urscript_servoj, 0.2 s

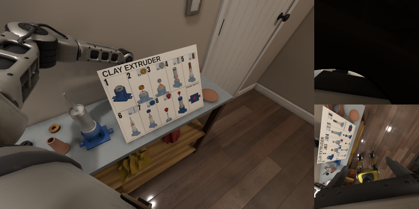R joints 156 9 -129 64 -24 105 -140, 395 -82 538, 0 0 -100, 0 -100 0, 110. L joints 88 47 -119 67 102 -61 80, 514 370 23, 0 1 -100, 89 -46 0, 72. Torso joints 454. Base. Head 24 49. Camera 111 32 504, 60 27 -75, 41 -91 0
servoj([2.7286, 0.1530, -2.2583, 1.1215, -0.4255, 1.8343, -2.4415]) # right
rq_move(0) # right
servoj([1.5284, 0.8120, -2.0839, 1.1614, 1.7717, -1.0661, 1.4010]) # left
rq_move(89) # left
set_torso([0.454])
set_base([0.000, 0.000, 0.0000])
set_head([0.4261, 0.8491])

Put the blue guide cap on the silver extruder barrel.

servoj([1.5236, 0.8096, -2.0832, 1.1580, 1.7701, -1.0614, 1.4014]) # left
set_base([0.000, 0.000, 0.0003])
